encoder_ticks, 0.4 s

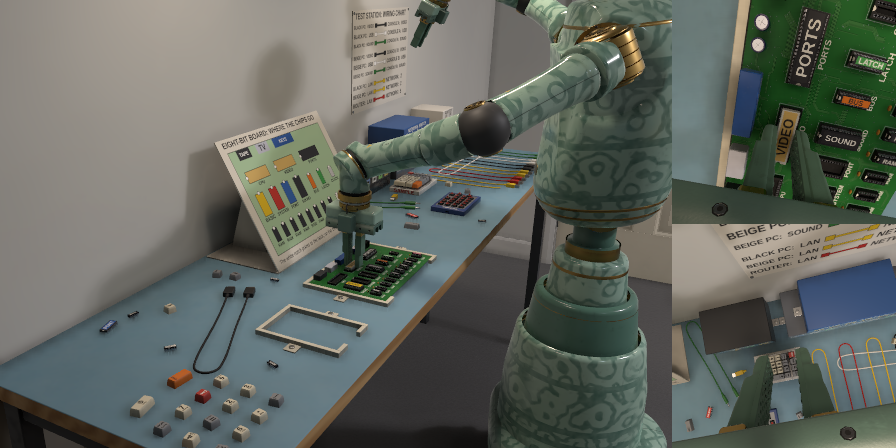R joints 138 66 -109 110 -125 108 -158, 485 -371 417, 40 -12 -91, -27 -96 1, 22. L joints 71 45 -88 73 100 -82 -51, 525 328 26, 1 0 -100, -96 27 -1, 14. Torso joints 344. Base. Camera 276 1585 574, 21 -92 -34, -97 -22 0
3613,2804,805,3303,627,3280,248,22,2855,2557,1048,2882,3187,1115,1464,14,344,0,0,2048

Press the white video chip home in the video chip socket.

3612,2797,805,3297,628,3280,248,21,2838,2545,1049,2856,3177,1135,1444,0,343,0,0,2048
